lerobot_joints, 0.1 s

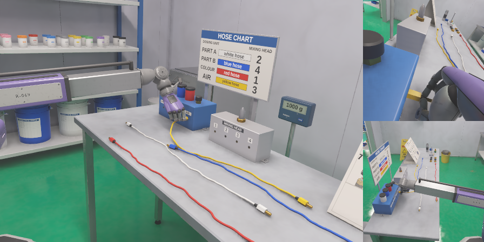R joints -11 94 270 -33 -81 102, 873 65 39, 29 13 -95, 13 -99 -9, 0, tips 17 38 104, 19 55 103, 7 32 70, -8 29 64, -17 31 57. Torso joints 498. Base. Camera 454 -1112 479, 32 89 -33, 95 -31 6
{"j1.pos": -11.3, "j2.pos": 94.4, "j3.pos": 270.2, "j4.pos": -33.2, "j5.pos": -81.5, "j6.pos": 101.8, "grip.pos": 0, "thumb_x.pos": 16.8, "thumb_y.pos": 38.0, "thumb_z.pos": 104.1, "index_x.pos": 19.3, "index_y.pos": 55.2, "index_z.pos": 103.1, "middle_x.pos": 7.4, "middle_y.pos": 32.2, "middle_z.pos": 69.7, "ring_x.pos": -7.8, "ring_y.pos": 28.9, "ring_z.pos": 64.4, "little_x.pos": -17.1, "little_y.pos": 30.6, "little_z.pos": 57.0, "t1.pos": 497.9, "forward.pos": 0.0, "left.pos": 0.0, "turn_left.pos": 0.0}

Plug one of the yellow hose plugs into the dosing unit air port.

{"j1.pos": -11.3, "j2.pos": 94.5, "j3.pos": 268.3, "j4.pos": -33.3, "j5.pos": -81.6, "j6.pos": 101.7, "grip.pos": 0, "thumb_x.pos": 18.0, "thumb_y.pos": 41.0, "thumb_z.pos": 102.6, "index_x.pos": 19.8, "index_y.pos": 53.2, "index_z.pos": 101.5, "middle_x.pos": 6.9, "middle_y.pos": 33.2, "middle_z.pos": 73.2, "ring_x.pos": -8.3, "ring_y.pos": 28.9, "ring_z.pos": 65.8, "little_x.pos": -16.6, "little_y.pos": 30.1, "little_z.pos": 59.5, "t1.pos": 497.9, "forward.pos": -0.3, "left.pos": -0.1, "turn_left.pos": 0.0}
